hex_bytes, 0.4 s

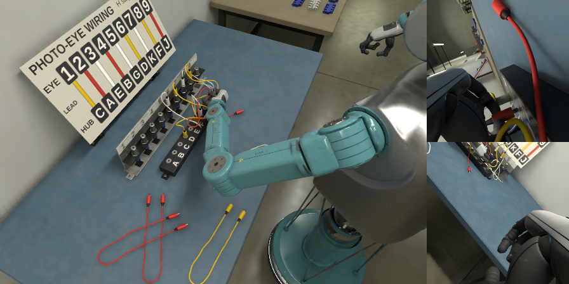R 599 716 943, 0 100 0, -97 0 25, 14, tips 17 26 106, 17 67 108, 6 44 74. L -26 851 869, -61 41 68, -72 6 -69, 1, tips 17 -35 106, 18 -57 108, 6 -46 62. Base. Camera 909, 0 80 60, 100 0 0

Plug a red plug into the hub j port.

800800800800800800DAA80080080080080080080080080083B815821800800800FFF800800800800800800800800800800800800
